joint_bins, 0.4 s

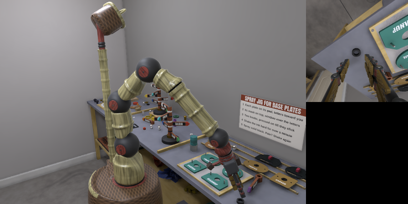R joints 40 -6 41 103 23 23 -43, 477 -313 70, 36 -10 -93, 28 96 0, 47. Torso joints 96. Base. Camera -120 -1066 761, 26 92 -28, 96 -28 -5

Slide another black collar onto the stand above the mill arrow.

127 136 139 122 140 117 115 92 128 128 128 128
